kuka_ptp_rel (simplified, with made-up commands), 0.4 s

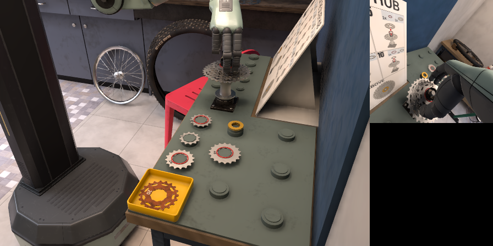R joints -23 32 80 -39 -105 74, 686 126 144, 1 0 -100, 45 -89 0, 74, tips 20 9 149, 31 102 150, 8 102 150, -14 48 80. Torso joints 697. Camera 1033 -659 530, -44 69 -57, 85 52 -3

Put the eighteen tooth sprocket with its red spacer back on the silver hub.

PTP_REL {A1 0.49, A2 1.42, A3 4.29, A4 -0.74, A5 -3.54, A6 -4.77}
GRIP(73.3)
